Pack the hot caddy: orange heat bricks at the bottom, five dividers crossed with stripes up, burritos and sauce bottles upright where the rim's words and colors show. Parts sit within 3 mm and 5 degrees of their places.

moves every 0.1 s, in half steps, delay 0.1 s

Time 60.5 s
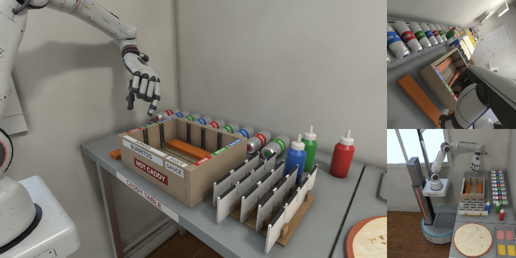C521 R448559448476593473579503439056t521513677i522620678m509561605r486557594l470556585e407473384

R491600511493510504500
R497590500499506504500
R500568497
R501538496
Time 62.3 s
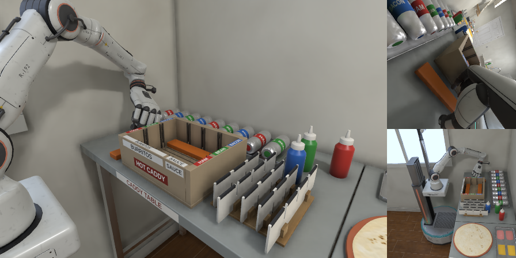C521 R446589451471590469573500432056t521513677i522620678m509561605r486557594l470556585e411487399

R499508499
R494498503
R490498507
R486498511
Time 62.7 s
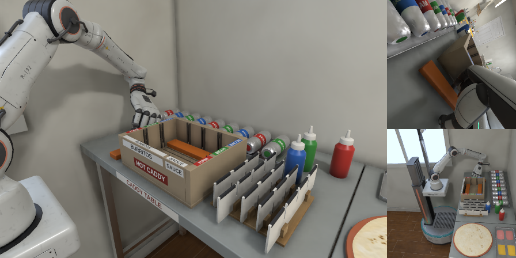C521 R445593452471591469573500432056t521513677i522620678m509561605r486557594l470556585e411488400

R483498514
R487498510
R494498500500500500500i499498500
R509498489
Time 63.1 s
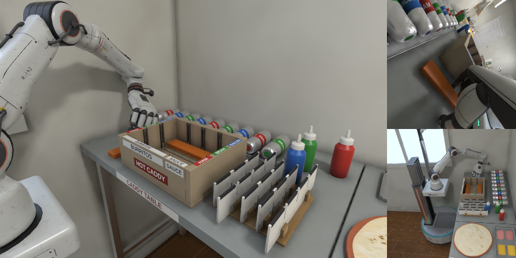C521 R442593455471591469573500432056t521513677i522621678m509561605r486557594l470556585e410489402

R517498480
R520498481
R514498486
R506498492i501500500
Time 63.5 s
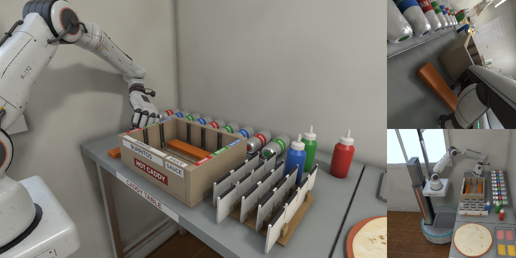C521 R445593452471591469573500432056t521513677i521619678m509561605r486557594l470556585e411488400

hold
R500498497
Rt500503500i500498500
Rt500505500i500496500
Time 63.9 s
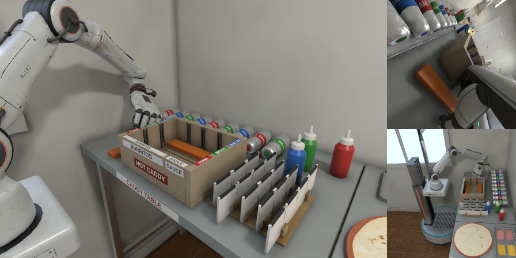C521 R446593451471591469573500432056t521513677i522619678m509561605r486557594l470556585e411488400

Rt500505500i500496500
Rt500505500i500495500
Rt500504500i500495500
Rt500504500i500495500
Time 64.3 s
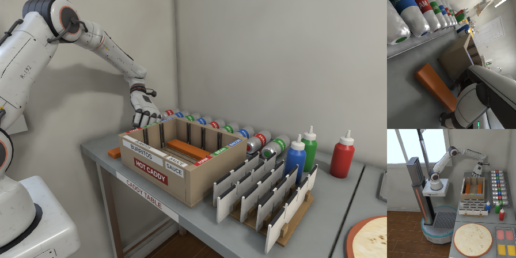C521 R446593451471591469573500432047t521519677i522613678m509561605r486557594l470556585e411488400

Rt500504500i500495500
Rt500504500i500495500
Rt500504500i500494500
Rt500504500i500494500
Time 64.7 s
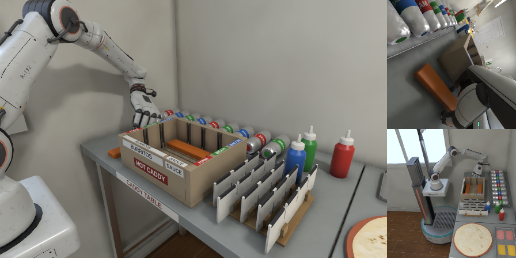C521 R446593451471591469573500432039t521524677i522607678m509561605r486557594l470556585e411488400

Rt500504500i500494500
Rt500505500i500494500
Rt500505500i500494500
Rt500504500i500494500
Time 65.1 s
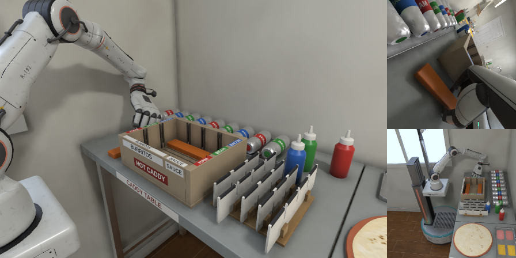C521 R446593451471591469573500432030t521529677i522600678m509561605r486557594l470556585e411488400

Rt500504500i499499499
Rt500504500
Ri500494499
Rt501513497i502483497m500500497r500500497l500500497
Rt502523494i504474493m500499495r500500496l501500496
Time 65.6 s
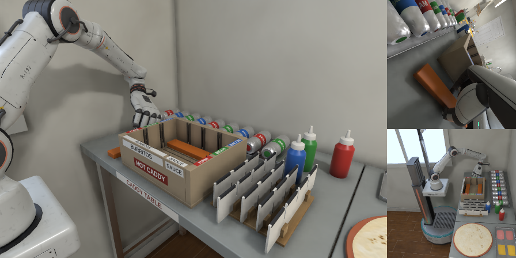C521 R446593451471591469573500432025t521533677i521598678m509561605r486557594l470556585e411488400

Rt502527493i504472492r500500496
Rt502528493m500500495r500500496l501501496
Rm500500495r500500496
Rr500501496l501501497
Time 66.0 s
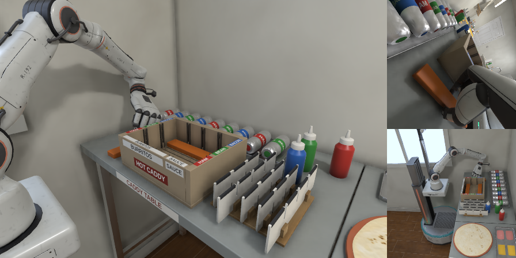C521 R446593451471591469573500432023t522534677i522595678m509561599r486557589l470556580e411488400

Rm500500496r500501496l500501497
Rm500500496r500501496l500501497
hold
Rm500501497r499501497l500501497
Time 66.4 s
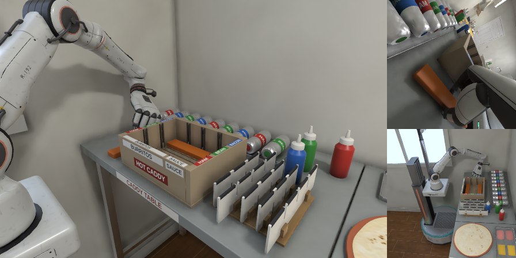C521 R446593451471591469573500432023t521534677i522594678m509561594r486558584l470558576e411488400

hold
Rm500502498r499502498l500501498
hold
Rm500502498r500502498
hold
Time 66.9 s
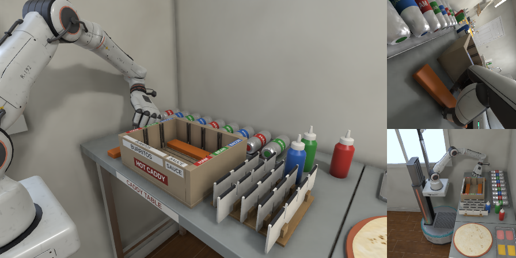C521 R446593451471591469573500432024t521534677i522595678m509564589r486560580l469559573e411488400

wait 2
R500472497
R500442497
R500412497
R503398494500496500500
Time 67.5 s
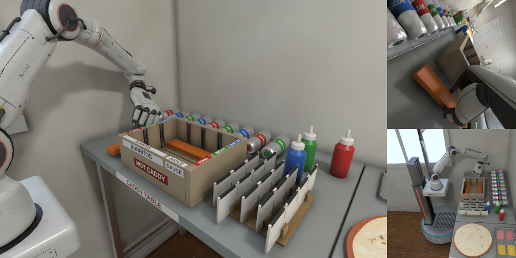C521 R446587451471591469573500432024t521534677i522595678m509564589r486560579l469559572e411486398

R513394487500486500500
R520404478499476501500
R526426469497470500500
R530446465499466499500
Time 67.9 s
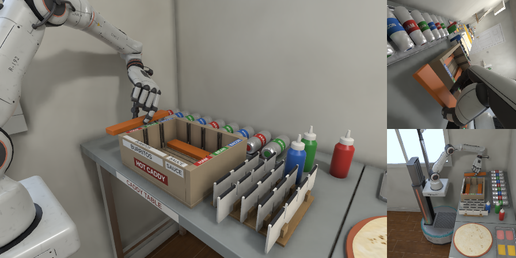C521 R448566449474591467579500439024t521534677i522595678m509564589r486560579l469559572e408478390

R532462464499464499500
R532470464500464500500
R532476464500462500500
R532480464499462499500
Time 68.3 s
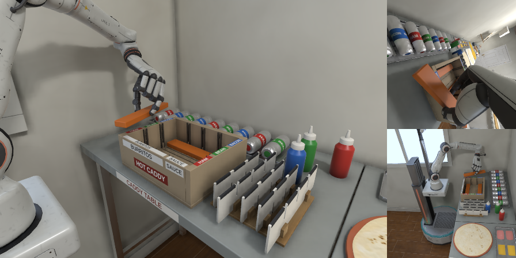C521 R455557441483591461592500462024t521534677i522595678m509564589r486560579l469559572e406469378

R530484462500464497500
R532488464501464499500
R530490462501464499500
R530492462501464499500
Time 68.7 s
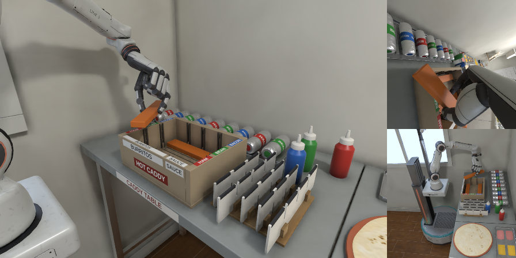C521 R463554434495590458599500489024t521534677i522595678m509564589r486560579l469559572e403463365

R530494462501464499500
R532496461501464499500
R530498462501464499500
R530500462501464499500
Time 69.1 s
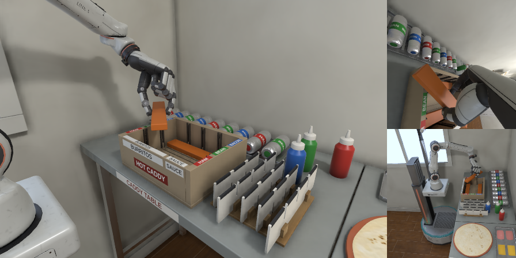C521 R470554426507590458599500517024t521534677i522595678m509564589r486560579l469559572e399459351

R532502461501464499500
R532504461501464499500
R532506461501462499500
R532508461500462500500
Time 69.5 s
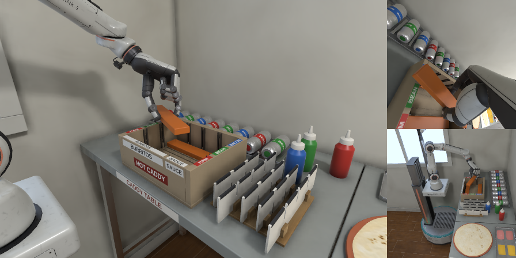C521 R478555418518590461590500543024t521534677i522595678m509564589r486560579l469559572e395457338

R532510461500464500500
R529514464503466500500
R523516469503474500500
R517516478501482499500
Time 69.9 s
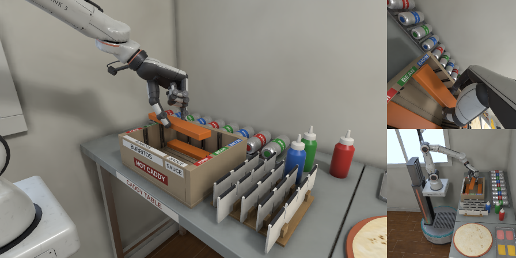C521 R485558411527590467575501566024t521534677i522595678m509564589r486560579l469559572e389457329

R511510489501490499500
hold
R499496499
hold
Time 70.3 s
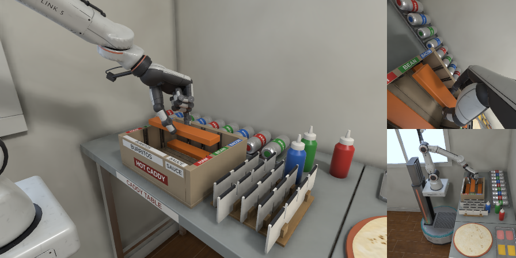C521 R488561408530591471569500572024t521534677i522595678m509564589r486560579l469559572e387458328

hold
hold
hold
R501498501t503528493
hold
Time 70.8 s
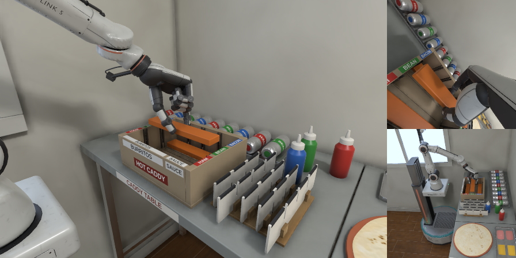C521 R487561408531591471569500572024t521534677i522595678m509564589r486560579l469559572e387458328

hold
hold
R499518499
R499540501
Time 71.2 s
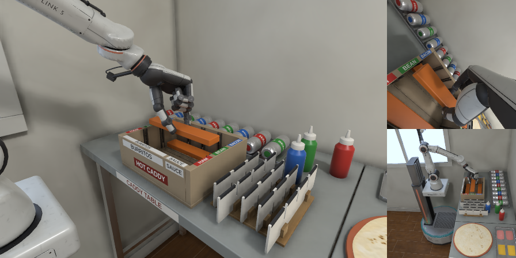C521 R488561408531591471569500572024t522534677i522595678m509564589r486560579l469559572e387457328

R499562501
R500572500499500499500
R500580497
R499580499
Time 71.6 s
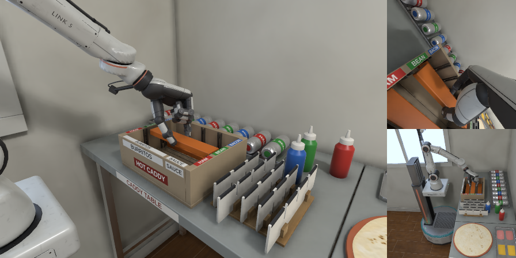C521 R488573409531590470569500572024t522534677i522595678m509564589r486560579l469559572e392457334

R499566499
R499550499t502521495i503479494
R499528499t501507499i501493499
Rt500499500i500501500
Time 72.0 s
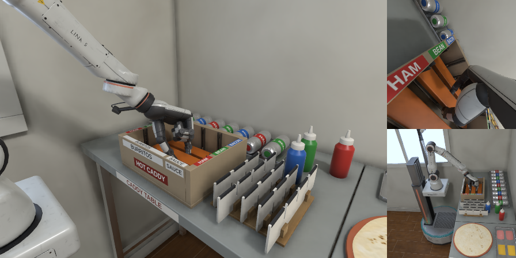C521 R487588409531590470569501572024t522534677i522595678m509564589r486560579l469559572e399457342

R500498497t500499500i500501500
Rt500498500i500501500
Rt500498500i500502500
Rt500497500i500503500
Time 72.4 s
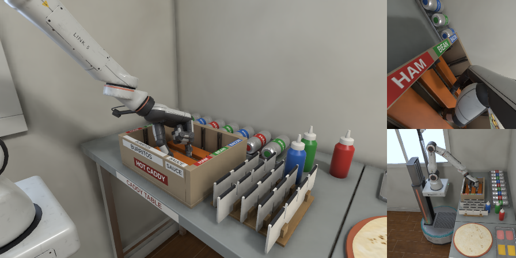C521 R488589409531590470569500572028t523531677i522597678m509564589r486560579l469559572e400458343

hold
R499494499t499500500i500502500m500498506r500500504l500498504
R499474499m500498507l501498505
R503452497501504501500t499505500i500495500m499498516r500497514l501497511
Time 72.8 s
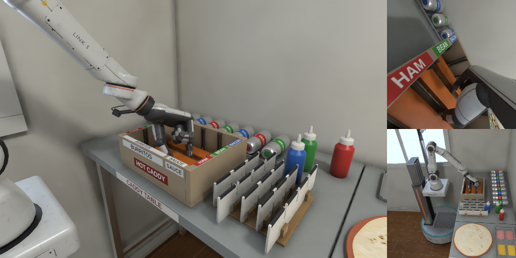C521 R487588408531590470569500572031t522530677i522600678m509563592r486560582l469558575e400458343

R516430488504514504500t499511500i500489500r500497511l501498509
R527422479507524507500t499513500i500487500m500500508
R533430474510530507500t500512500i501488500
R537446469510534507500t500506500
